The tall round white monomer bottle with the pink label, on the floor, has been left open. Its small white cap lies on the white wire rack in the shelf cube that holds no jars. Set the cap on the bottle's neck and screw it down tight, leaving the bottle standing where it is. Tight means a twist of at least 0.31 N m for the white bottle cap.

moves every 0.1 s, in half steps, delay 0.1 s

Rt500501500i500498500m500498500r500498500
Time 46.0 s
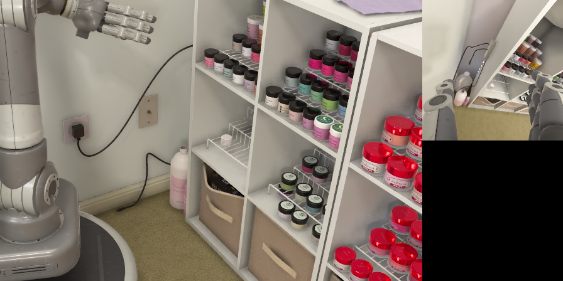C531 R454637622586542530548459422152t500408676i530590678m500590678r470590678e409585505

Rt500493496
Rt500508503i500482505m500482505r500482505
Rt500512504i500482505m500482505r500482505
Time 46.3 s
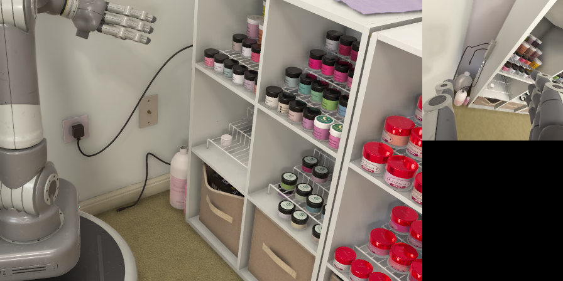C531 R453637622586542530548459422152t500406675i530588679m500588679r470588679e409585505

Ri500482505m500482505r500482505
Rt500511503i500482503m500485502r500482503
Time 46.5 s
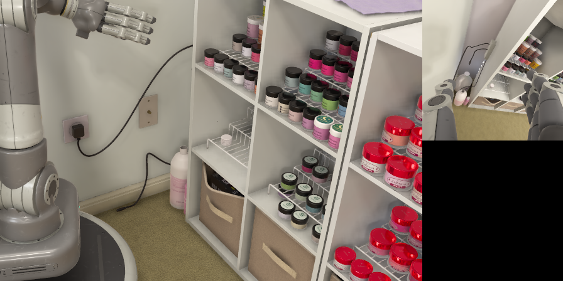C531 R453637622586542530548459422137t500414678i530574683m500574683r470574683e409585505

Rt500509502i500481502m500488501r500481502
Rt500509502i500481502m500491501r500481502
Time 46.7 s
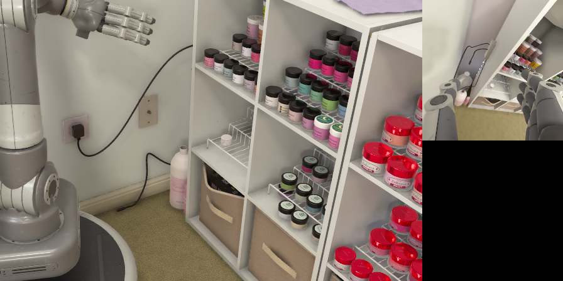C531 R453637622586542530548459422123t500420680i530564684m500565684r470564684e409585505

Rt500509502i500482501m500492500r500482501
Rt500509501i500482499m500493499r500482499
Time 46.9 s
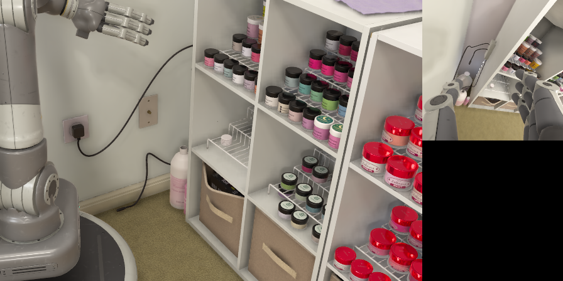C531 R453637622586542530548459422113t500424681i530553685m500560684r470553685e409585505

Rt500509500i500482499r500482499
Rt500509500i500482498m500495499r500482498
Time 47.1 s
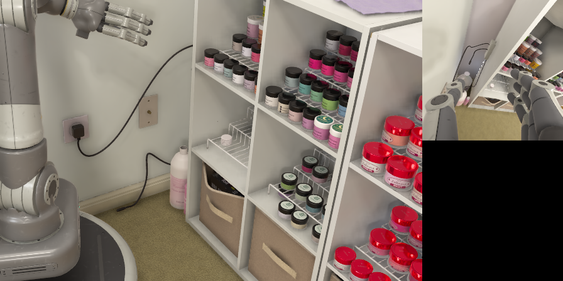C531 R453637622586542530548459422103t500429682i530541685m500555684r470541685e409585505

Rt500510500i500482497m500494499r500482497
Rt500512499i500482496m500494499r500482496
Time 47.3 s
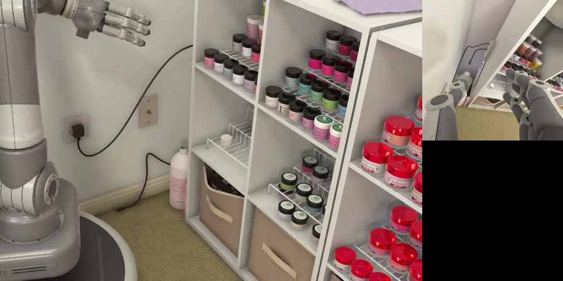C531 R453637622586542530548459422095t500434681i530531684m500553683r470531684e409585505

R500504500t500512498i500483495m500494498r500483495
R500516500t500511498i500483494m500495498r500483494e500516500
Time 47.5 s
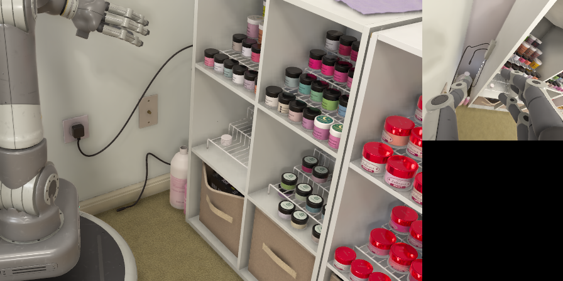C531 R453637622586542530548459422087t500439681i530522682m500550683r470522682e409585505

R500530500t500511497i500485494m500495498r500483494e500534500
R500542500t500511497i500489495m500495498r500484493e500542500
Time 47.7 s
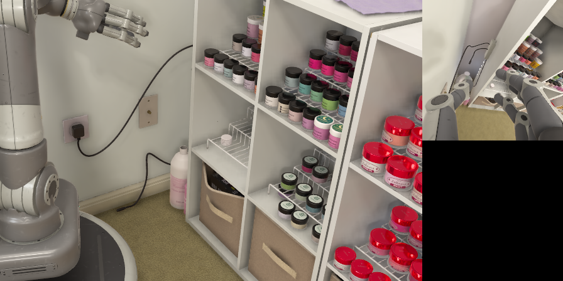C531 R453640622585542530548459422074t500448680i530510678m500545681r470510678e409589506

R500550500t500510497i500492495m500495498r500484492e501542502
R500550500i500495496m500496498r500487493e501542502
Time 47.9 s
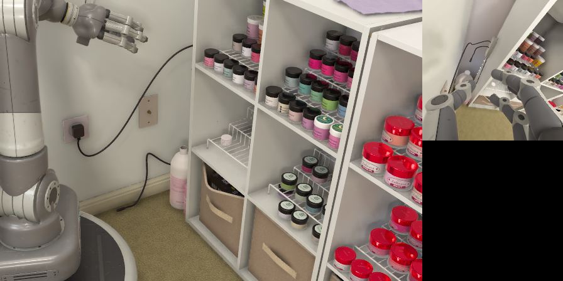C531 R453645622586542530548459422064t500454678i530503675m500542680r470500674e409593506

R502544499i500496496r500491494e500542500
R500538500i500496496r500494494e499540498
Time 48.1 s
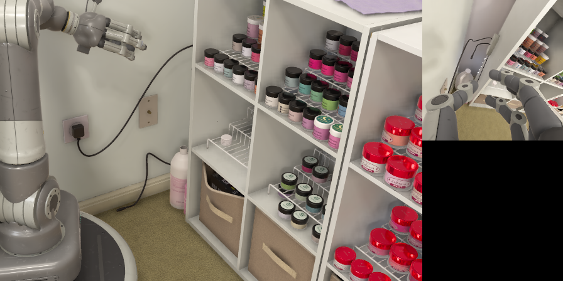C531 R454651622586542530548459422058t500458677i530500672m500539679r470492669e409598506

R500540500t500501499i500496496r500496495e499540498
R499538498i500497496r500497495e499540498
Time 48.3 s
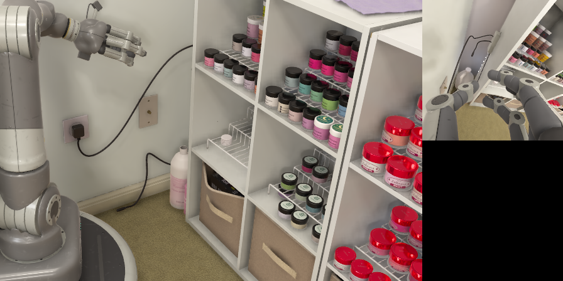C531 R454655622586542530548459422057t500459676i530498670m500539678r470488666e409603506

R500538500i500497496r500497495e500540500
R500538500r500497495e500540500
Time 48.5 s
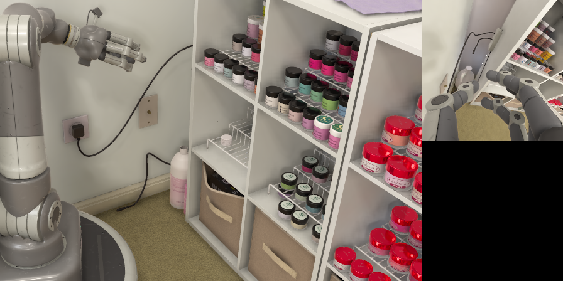C531 R453659622586542530548459422056t500460676i530495667m500539678r470486663e409607506

R500530500r500497495e501540497
R500514500r500497495e500526496
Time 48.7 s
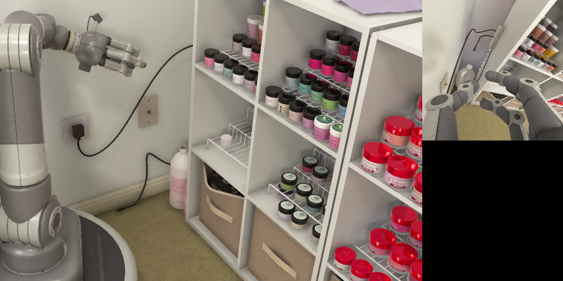C531 R454664622586542530548459422056t500460676i530494665m500539678r470484660e409612506

Rr500497495
Rr500498495
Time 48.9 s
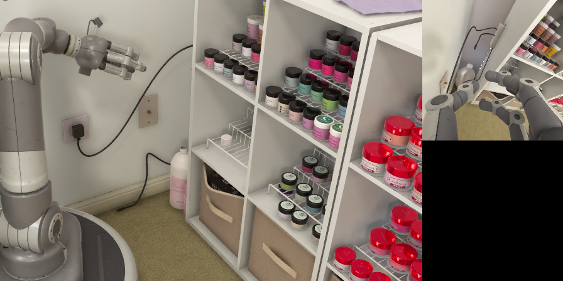C531 R454665622586542530548459422056t500460676i530494665m500539678r470483657e408613505

Rr500498495
Rr500498495
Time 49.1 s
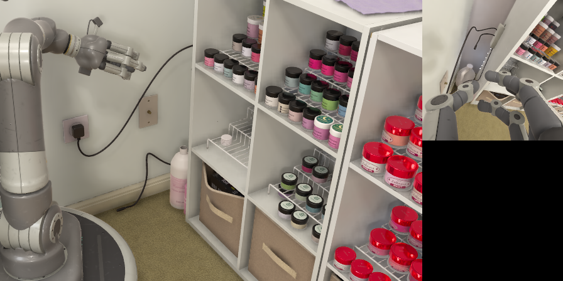C531 R454665622586542530548459422056t500460676i530494665m500539678r470480652e408613505

Rr500498495
R505504497499500503500r500499495
R511508496500498507500r500499495
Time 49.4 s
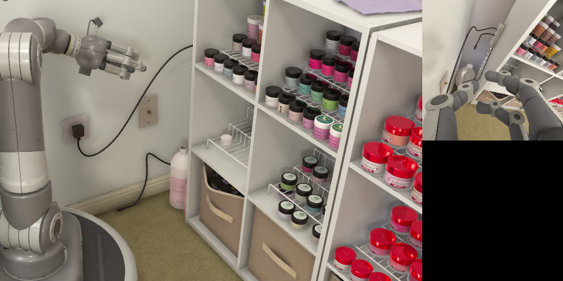C531 R454665622585542530548459422056t500460676i530494665m500539678r470479649e409613505

R524518490496496514500r500499495
R538528485493494523500r500499495
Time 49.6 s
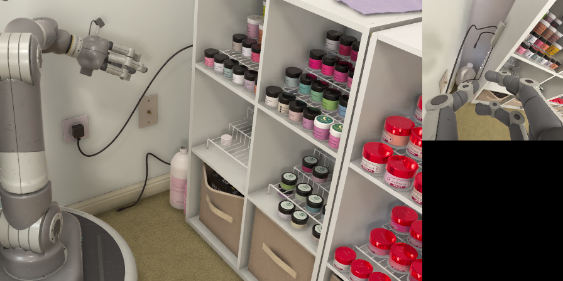C531 R455666621584545531550461423056t500460676i530494665m500539678r470479645e409612503

R549536481492494530500r500499495
R553538480493492532500r500499495
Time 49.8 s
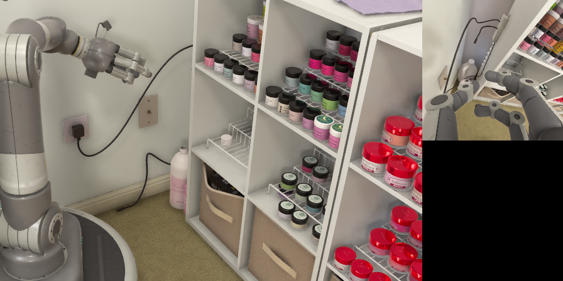C531 R460670619578554531555463425056t500460676i530494665m500539678r470478642e409612500

R557540478493492532500r500499495
R560542476493492532500
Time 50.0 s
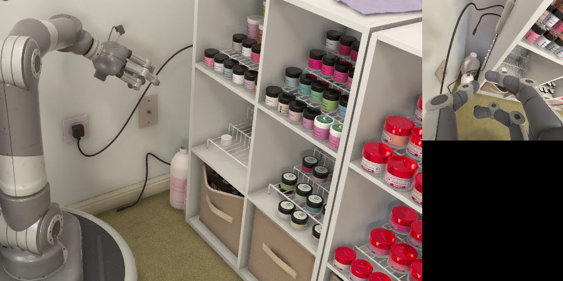C531 R466675617570564532561468428056t500460676i530494665m500539678r470477639e409612498

R565546476495490531500r500500498
R568550474497490530500
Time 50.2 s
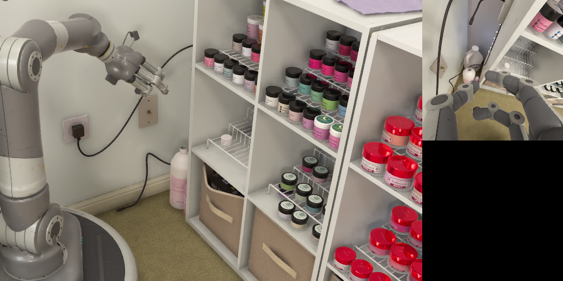C531 R473680614561573532567474431056t500460676i530494665m500539678r470477637e410612497

R572556472500490528500
R573558471502490524500
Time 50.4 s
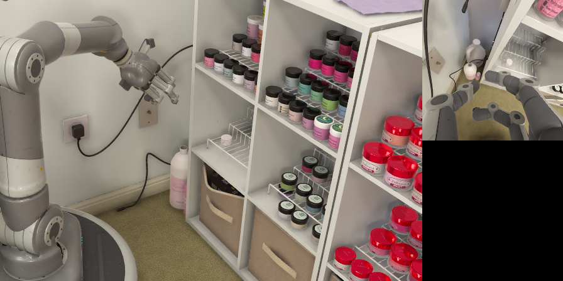C531 R480686612551579533572481433056t500460676i530494665m500539678r470477636e411612498

R573558471506490518500
R572558472510488513500
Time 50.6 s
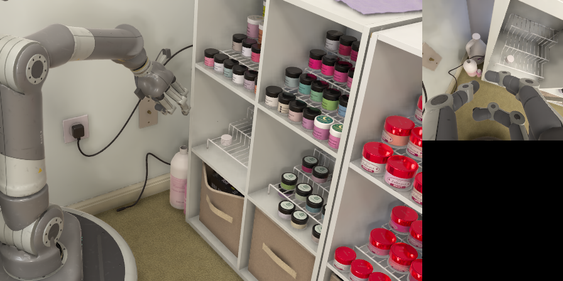C531 R488692608543583536576488436056t500460676i530494665m500539678r470477636e413612499

R569556471511490510500
R563554473510492508500
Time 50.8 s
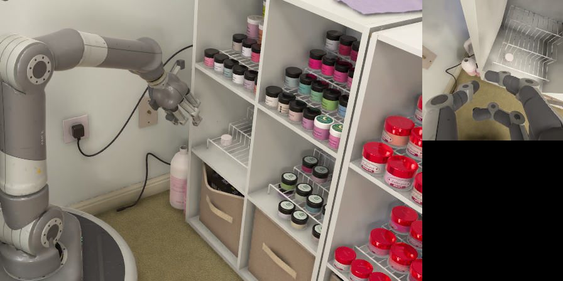C531 R496699605538583541579494439056t500460676i530494665m500539678r470477636e415612501

R548542479507492505500
R531526486506494503500
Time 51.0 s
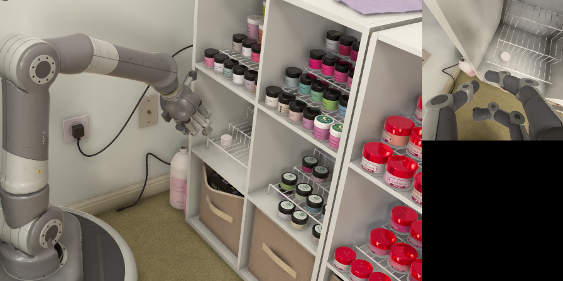C531 R503705603534583545581498441056t500460676i530494665m500539678r470477636e418613503

R517512493
R505504497
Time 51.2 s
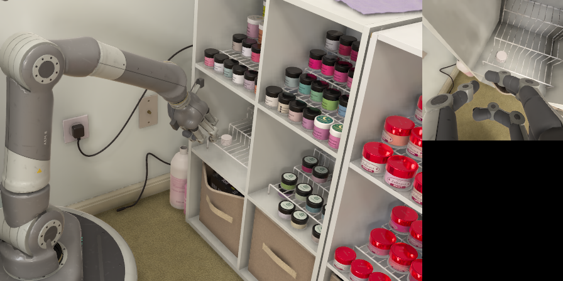C531 R506707601533582547582500443056t500460676i530494665m500539678r470477636e419613504

hold
hold
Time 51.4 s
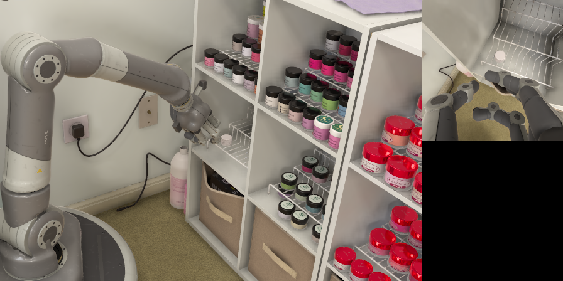C531 R506707601533582547582500443056t500460676i530494665m500539678r470477636e419613504

hold
hold
R506504506500498500500
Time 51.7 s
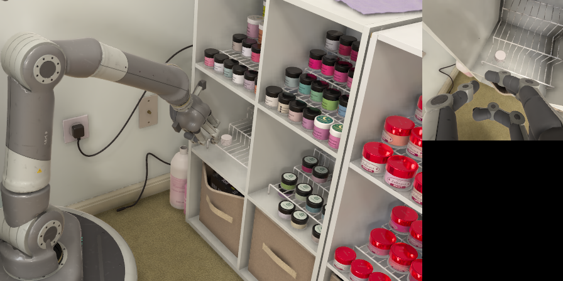C531 R506707601533582547582500443056t500460676i530494665m500539678r470477636e419613504

R513506511502496499500
R525512520503492498500
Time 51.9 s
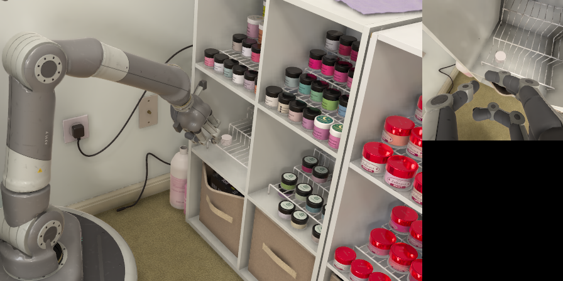C531 R507708603532582548583500444056t500460676i530494665m500539678r470477636e420613505

R538514529503490498500
R546520536503488498500
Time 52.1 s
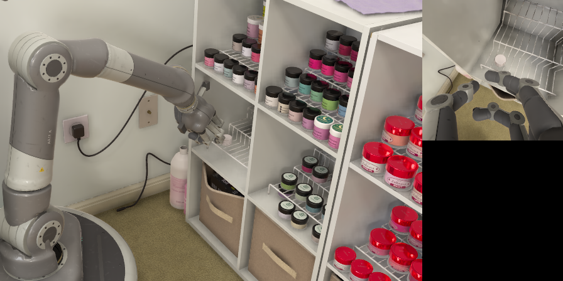C531 R511709606531581550585500447056t500460676i530494665m500539678r470477636e423614510

R548518539505486497500
R543516538505490497500
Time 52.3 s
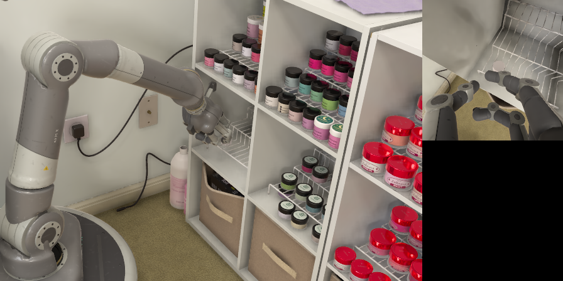C531 R517712610529580553588500452056t500460676i530494665m500539678r470477636e429616514

R537512536503494498500
R531510533
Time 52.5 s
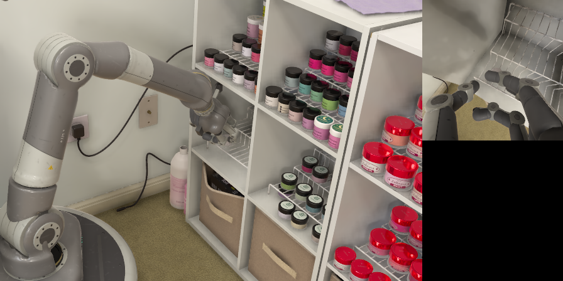C531 R521713614528579554589500454056t500460676i530494665m500539678r470477636e433618518

R523508528
R517504520
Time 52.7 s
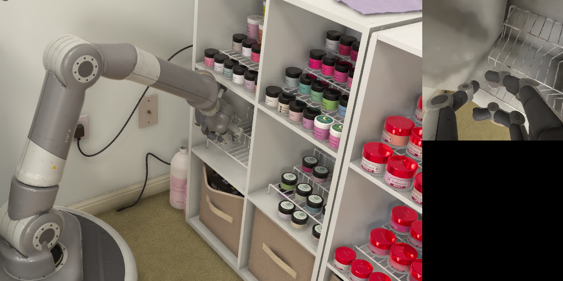C531 R523714617528579554589500454056t500460676i530494665m500539678r470477636e434619520

R510502513
hold
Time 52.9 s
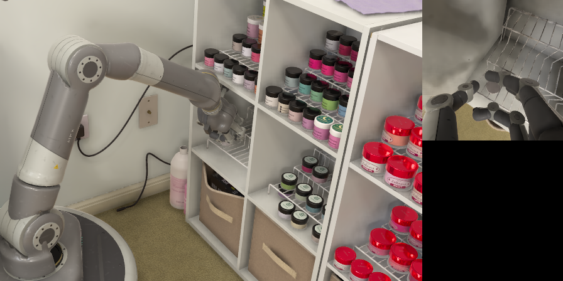C531 R525714619528579554589500454056t500460676i530494665m500539678r470477636e437620523

hold
R502500499
hold
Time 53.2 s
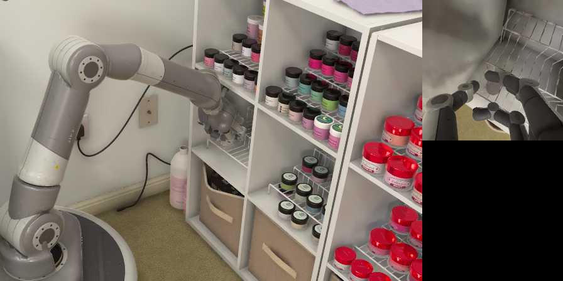C531 R525714619528579555589500454056t500460676i530494665m500539678r470477636e437620523

R500500500
hold
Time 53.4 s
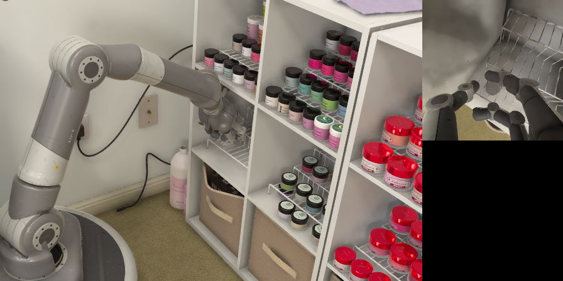C531 R525714619528579555589500454056t500460676i530494665m500539678r470477636e437620523

R500502500
R500506500
R500512500
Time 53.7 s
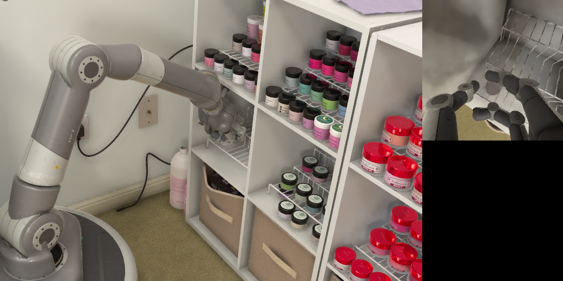C531 R525715619528579555589500454056t500460676i530494665m500539678r470477636e437620523

R502516499
R502518499
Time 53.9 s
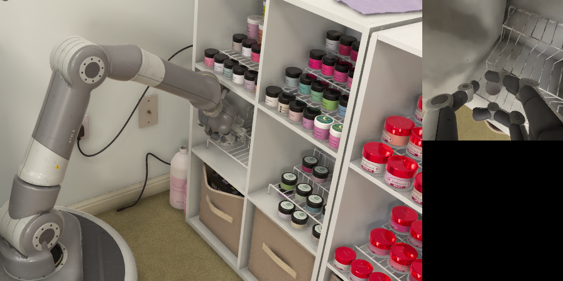C531 R525716619528579555589500454056t500460676i530494665m500539678r470477636e437621523

R501514502
R501506502
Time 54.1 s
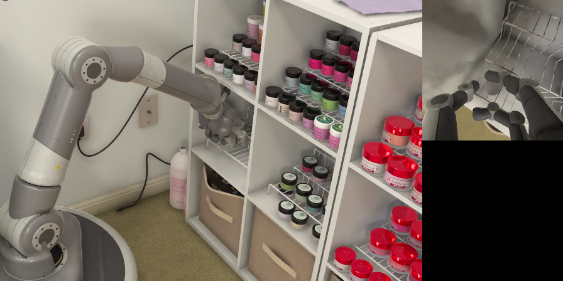C531 R526719619528579555589500454056t500460676i530494665m500539678r470477636e438621524

hold
hold
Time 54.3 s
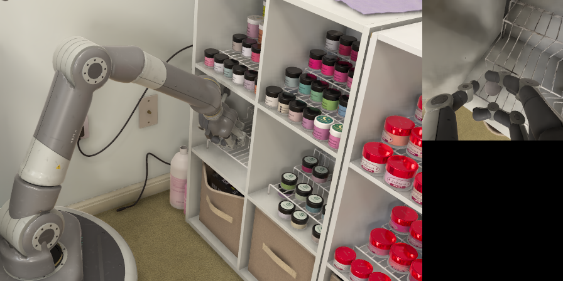C531 R526719619528579555589500454056t500460676i530494665m500539678r470477636e438621524

Rt500511500m500490500
Rt500516500
R500500500t500514500m500489500
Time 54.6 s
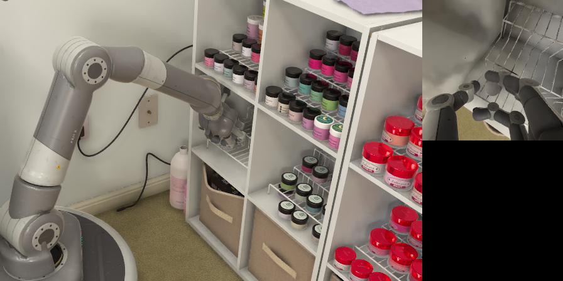C531 R526719619528579555589500454042t500467676i530494665m500532678r470477636e438621524

Rm500490500
hold
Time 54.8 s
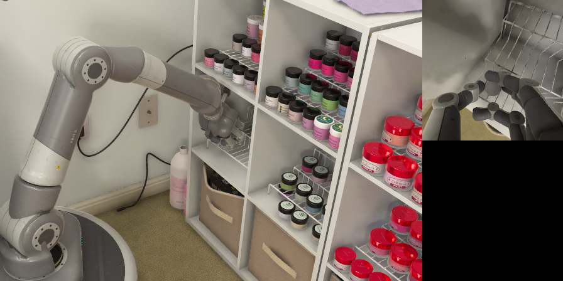C531 R526719619528579555589500454032t500473676i530494665m500528678r470477636e438621524

Rt500503500m500493499
Rt500505499m500490498
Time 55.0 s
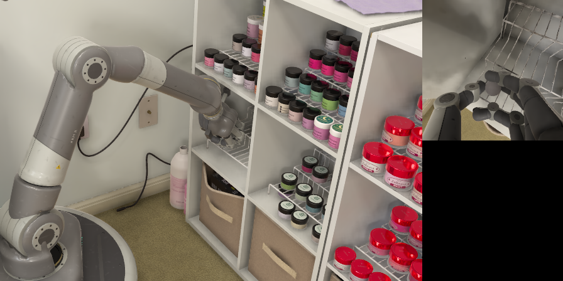C531 R526719619528579555589500454030t500473676i530494665m500526679r470477636e438621524

Rt500507499m500487497
Rt500509498m500486497
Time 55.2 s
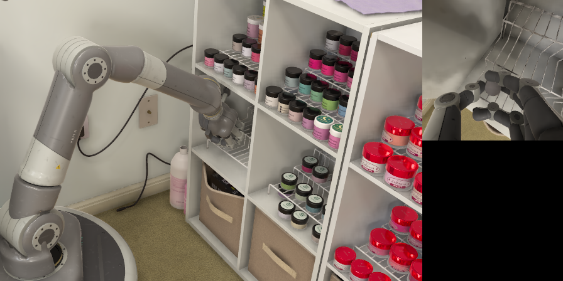C531 R526719619528579555589500454028t500474677i530494665m500525679r470477636e438621524

Rt500511498m500486496
Rt500513497m500485495
hold
R500500500
R500494500
